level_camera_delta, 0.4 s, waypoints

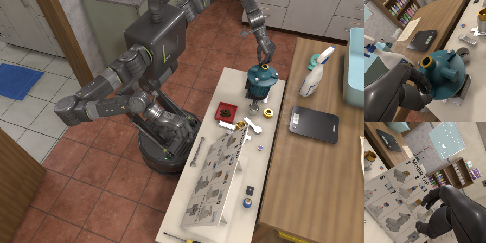R -39 903 544, 25 88 -40, 94 -32 -11, 35, tips 15 22 125, 24 72 126, 6 72 125, -10 40 66, -21 39 60. L 379 1001 1065, 0 100 0, -61 0 80, 6, tips 15 -35 125, 25 -57 126, 6 -56 125, -10 -42 58, -22 -41 53. Base. Camera 1976, -3 82 57, 100 4 0

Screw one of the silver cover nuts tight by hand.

R500500500500500500501t500500500i500500500m500499500r500500500l500500500 L500498500500422500510t500506500i500494500m500493500r501501501l500500500
